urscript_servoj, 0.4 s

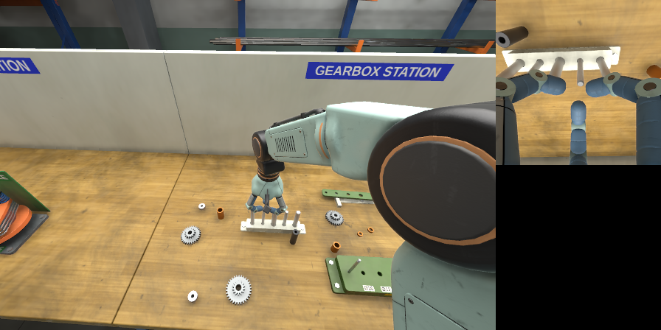R joints -22 19 99 -4 54 -34, 438 181 124, -1 0 -100, 53 85 -1, 24, tips 0 -24 133, 16 9 133, -16 9 133. Torso joints 250. Base. Camera 58 215 646, 75 4 -66, 6 -100 0
servoj([-0.3897, 0.3252, 1.7315, -0.0750, 0.9482, -0.5847])
rq_move(212)
set_thumb([0.000, -0.024, 0.133])
set_index([0.016, 0.009, 0.133])
set_middle([-0.016, 0.009, 0.133])
set_torso([0.250])
set_base([0.000, 0.000, 0.0000])

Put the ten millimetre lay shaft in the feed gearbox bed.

servoj([-0.3897, 0.3313, 1.7340, -0.0733, 0.9381, -0.5864])
rq_move(235)
set_thumb([0.000, -0.017, 0.131])
set_index([0.011, 0.006, 0.130])
set_middle([-0.011, 0.006, 0.130])
set_base([0.000, 0.000, 0.0001])
